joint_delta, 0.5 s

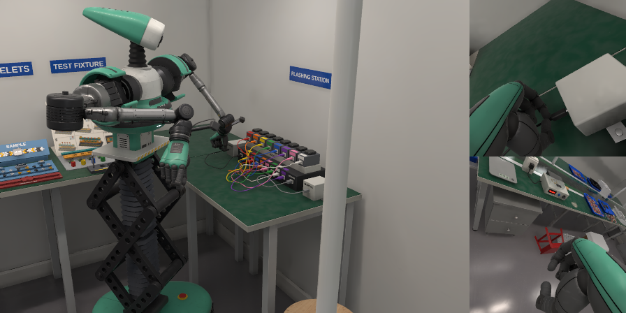R joints 115 78 -118 130 -120 105 -56, 375 -365 250, 0 0 -100, 26 -97 0, 8, tips 17 30 106, 18 64 108, 6 43 74, -10 40 66, -21 39 60. L joints 74 111 -124 109 -130 71 -15, 92 615 30, 9 11 -99, 81 -59 1, 0, tips 15 -41 107, 18 -55 109, 7 -45 63, -10 -43 56, -22 -42 51. Torso joints 343. Base. Camera 964 -1440 763, -35 88 -32, 93 37 0

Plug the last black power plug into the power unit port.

R499495500498502501503501t500500500i500500500m500500499r500500500l500500500 L503489505481510498490500t507477482i506523481r500500500l500500500
